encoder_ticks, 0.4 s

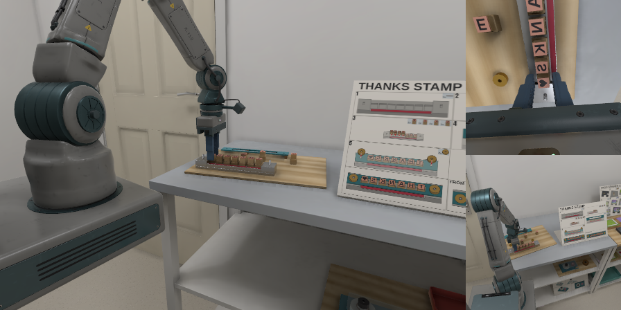R joints -24 24 -31 128 23 33 47, 444 -15 50, 0 1 -100, -94 -33 -1, 26. Torso joints 482. Base. Camera -148 -553 276, 76 59 -27, 61 -79 0
1775,2319,1700,3506,2310,2424,2577,26,482,0,0,2048

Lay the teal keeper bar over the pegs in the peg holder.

1796,2297,1718,3463,2252,2476,2472,45,482,0,0,2048
